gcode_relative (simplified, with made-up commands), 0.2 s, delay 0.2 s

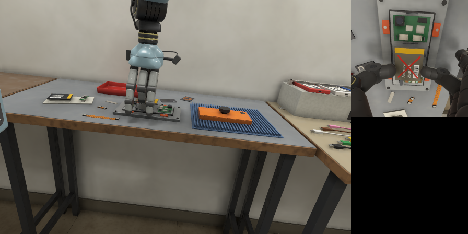R 532 -332 42, 0 0 -100, -97 25 0, 43, tips 0 -36 158, 30 95 176, 0 30 160, -30 95 176. Camera -128 -285 254, 90 -21 -37, -19 -98 10

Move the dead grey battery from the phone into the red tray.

G91 G1 X27.4 Y10.4 Z2.6 A0.0 B0.0 C-11.3 S27.9
M100 (thumb) 0.0 -1.0 0.0
M100 (index) 0.0 5.6 -2.5
M100 (middle) 0.0 1.0 0.2
M100 (ring) 0.0 4.3 -2.1
